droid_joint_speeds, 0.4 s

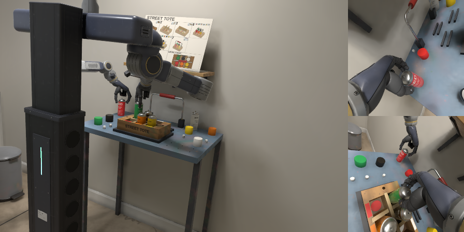R joints 23 73 -85 100 52 -67 38, 471 42 145, -1 2 -100, 76 65 0, 37, tips 15 20 124, 25 72 125, 6 72 125, -10 42 56, -22 42 51. L joints 47 72 -80 59 90 -58 -35, 634 273 97, 0 0 -100, -77 64 0, 52, tips 15 -13 125, 24 -79 125, 6 -79 125, -10 -40 66, -22 -39 59. Torso joints 598. Base. Camera -727 -706 460, 88 39 -25, 43 -90 11

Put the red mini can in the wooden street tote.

[0.03, -0.18, -0.18, -0.07, -0.21, 0.18, 0.01, 0.77, -0.004, -0.025, 0.010, 0.002, 0.012, 0.003, 0.000, 0.013, 0.005, 0.000, 0.000, 0.000, 0.000, 0.000, 0.000, -0.01, 0.00, 0.00, -0.02, 0.00, 0.00, -0.01, 0.60, 0.000, -0.012, 0.000, 0.000, 0.016, 0.000, 0.000, 0.016, 0.000, 0.000, 0.000, 0.000, 0.000, 0.000, 0.000, 0.000, 0.000, 0.000, 0.000]
